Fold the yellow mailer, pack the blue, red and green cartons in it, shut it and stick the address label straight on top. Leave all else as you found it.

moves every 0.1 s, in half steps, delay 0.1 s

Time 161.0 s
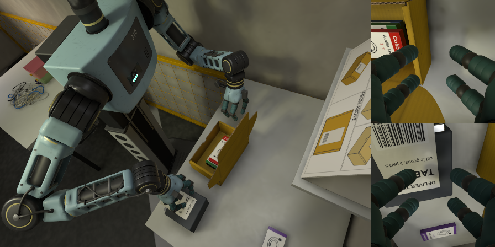C556 R457683294522598501560486579033t518475631i519525631m481525631r481475631e371622277 L511684372495597476562522575032t519524631i519477631m481477630r481524631e470657442

hold
L499500503
hold
R503498503 L501500504 B499500499
R507498502 L504500505 B498500498
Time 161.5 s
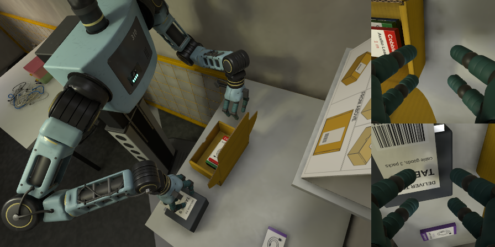C556 R457683294522598501560486579033t518475631i519525631m481525631r481475631e371622277 L511684373495597478560521577033t519525631i519476631m481475631r481525631e470657442

R512498502500498500500 L509498505500498500500 B496500496
R516500502 L511498506 B494501495
R522498502500496500500 L516498507500496500500 B493501493
R529498503500496500500 L519500510500496500500 B491501492
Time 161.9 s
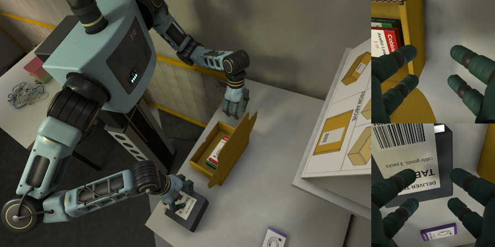C556 R457683294522598501560486578033t518475631i519525631m481525631r481475631e371622276 L511684373495597478560521577033t519525631i519476631m481475631r481525631e470657442

R536498503500494500500 L522500511500496500500 B490501490
R541500500500494500500 L524500511500494500500 B489501489
R544498501499494498500 L527498512500494500500 B488501487
R548498501499494498500 L532498512500494500500 B486501486
